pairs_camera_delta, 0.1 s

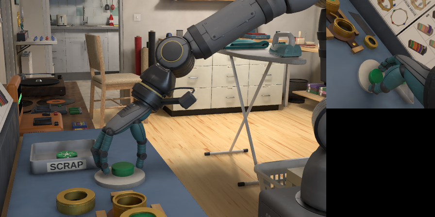R -73 101 733, -1 97 22, -93 8 -37, 50, tips 13 8 105, 18 71 106, 3 71 105. Camera 306, 1 -97 -23

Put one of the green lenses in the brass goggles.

position x=+0 y=+0 z=+0 rotation rx=+0.1 ry=+0.0 rz=+0.0 grip=-6 thumb thumb_x=+0 thumb_y=+5 thumb_z=+0 index index_x=+0 index_y=-5 index_z=+0 middle middle_x=+0 middle_y=-6 middle_z=+0
